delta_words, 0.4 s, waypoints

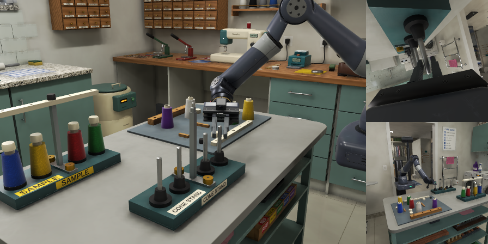R 106 344 957, -13 43 -89, 99 0 -14, 22. Base. Camera 1274, 0 31 95, 100 1 0

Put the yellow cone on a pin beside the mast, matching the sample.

R up 19 away 1 B500500500
